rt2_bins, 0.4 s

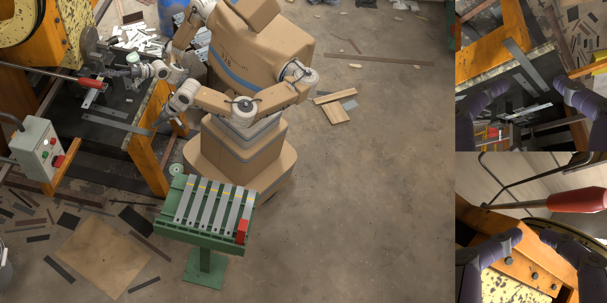R 525 -312 299, 91 -32 26, 8 76 64, 16, tips 0 -17 146, 0 16 147. L 461 -65 175, 14 -45 -88, 99 11 10, 46, tips 0 32 146, 0 -31 146. Base. Camera 1111 885 1655, -42 -37 -83, -71 70 5

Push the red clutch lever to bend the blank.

0 156 151 181 77 135 149 222 128 128 128 128 128 128 128 128 128 128 128 128 162 128 128 128 128 128 128 128 128 128
